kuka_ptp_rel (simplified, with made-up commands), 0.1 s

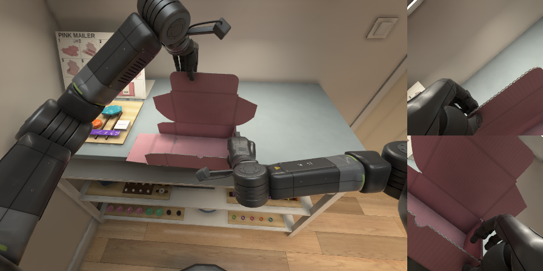R joints 74 33 -100 127 6 -93 99, 447 -75 932, 41 0 -91, 91 -2 41, 47, tips 15 21 124, 21 73 125, 2 93 122, -13 76 122, -27 78 109. L joints 81 17 -51 90 42 -98 45, 572 55 1140, 10 -1 -100, -99 10 -10, 0, tips 16 -45 120, 19 -57 124, 4 -57 124, -12 -57 123, -27 -63 108. Torso joints 316. Base. Head 2 45. Camera 80 2 1408, 69 3 -72, 4 -100 0

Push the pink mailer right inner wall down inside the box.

R: PTP_REL {A1 -0.04, A2 0.35, A3 -0.04, A4 0.34, A5 -0.12, A6 0.00, A7 0.00}
R: GRIP(44.6)
